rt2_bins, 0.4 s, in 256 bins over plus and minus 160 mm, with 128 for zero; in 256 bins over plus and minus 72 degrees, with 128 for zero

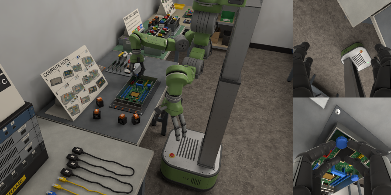R 478 41 59, -12 16 -98, -80 -60 0, 22, tips 19 -20 145, 18 18 145, -18 11 144, -18 -12 144. L 114 607 179, 0 0 -100, 81 -58 0, 126, tips 18 74 147, 18 -74 147, -18 -74 147, -18 74 147. Base. Camera -8 1360 863, 24 -78 -58, -94 -33 4

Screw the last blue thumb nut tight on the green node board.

0 131 129 128 128 128 102 244 128 132 127 128 122 126 128 122 126 128 134 126 128 128 128 128 128 128 0 128 128 128 128 128 128 128 128 128 128 128 128 128 128 128
